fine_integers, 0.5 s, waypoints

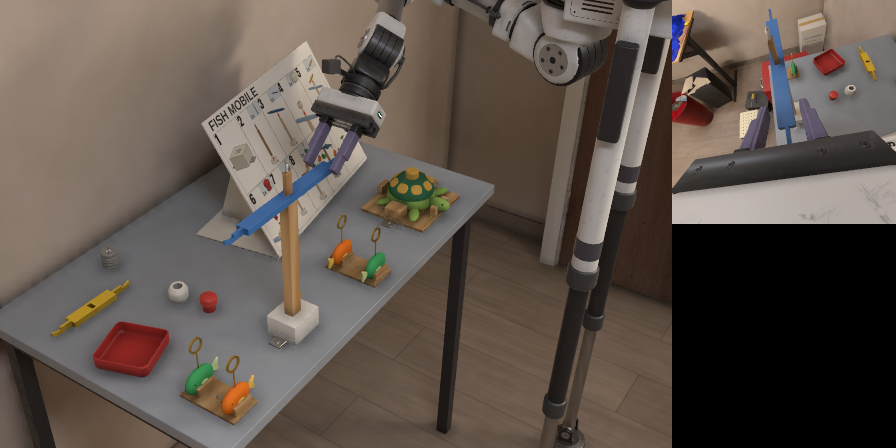R 513 451 291, 7 79 -61, 100 -10 -1, 42. Base. Camera -111 1557 1040, 39 -72 -57, -88 -47 0
51263,45078,29071,-17677,-15932,-8587,4174,0,0,0

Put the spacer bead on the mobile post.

55171,44487,33369,-18157,-15850,-8467,5374,-12,23,0
